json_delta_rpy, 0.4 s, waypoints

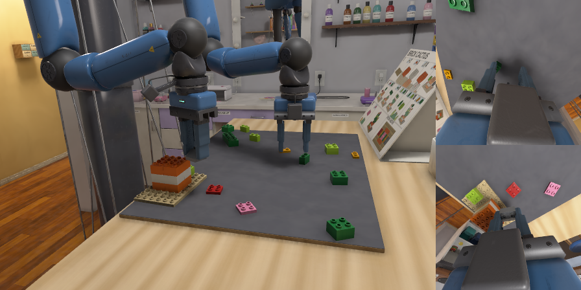R 376 -97 106, 0 0 -100, 100 -7 0, 30. L 453 162 61, -1 0 -100, -84 -54 0, 49. Base. Camera 867 -552 321, -66 70 -29, 74 67 -5

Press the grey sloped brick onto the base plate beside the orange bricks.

{"right": {"position": {"x": -39.1, "y": -76.1, "z": -1.0}, "rotation": {"roll": -0.2, "pitch": 0.3, "yaw": 23.0}, "grip": 0.00}, "left": {"position": {"x": 112.6, "y": -23.9, "z": -6.7}, "rotation": {"roll": 0.0, "pitch": -0.1, "yaw": 2.5}}, "base": {"forward": 0.0, "left": 0.1, "turn_left": 0.0}}
